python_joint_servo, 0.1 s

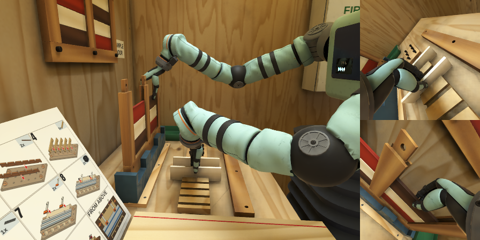R joints 58 33 -21 77 67 -104 57, 632 -221 237, -4 -2 -100, 100 3 -4, 4, tips 13 32 105, 18 48 105, 4 48 105. L joints 48 14 -44 73 88 -80 -23, 462 -43 45, 1 0 -100, 0 100 0, 4, tips 13 -31 105, 18 -48 105, 3 -48 104. Torso joints 316. Base. Camera 451 593 353, 9 -97 -24, -100 -9 -1
right.servo_j([1.016, 0.579, -0.374, 1.348, 1.168, -1.818, 1.003])
right.gripper.move(0.004)
right.move_thumb(0.013, 0.032, 0.105)
right.move_index(0.018, 0.048, 0.105)
right.move_middle(0.004, 0.048, 0.105)
left.servo_j([0.836, 0.243, -0.765, 1.275, 1.543, -1.391, -0.400])
left.gripper.move(0.004)
left.move_thumb(0.013, -0.031, 0.105)
left.move_index(0.018, -0.048, 0.105)
left.move_middle(0.003, -0.048, 0.104)
torso.move(0.316)
base.move(0.000, 0.000, 0.000)

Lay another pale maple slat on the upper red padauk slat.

right.servo_j([1.015, 0.578, -0.374, 1.347, 1.166, -1.816, 1.002])
right.gripper.move(0.000)
right.move_thumb(0.013, 0.042, 0.102)
right.move_index(0.018, 0.044, 0.103)
right.move_middle(0.004, 0.044, 0.103)
left.gripper.move(0.000)
left.move_thumb(0.012, -0.041, 0.102)
left.move_index(0.018, -0.042, 0.103)
left.move_middle(0.003, -0.042, 0.101)
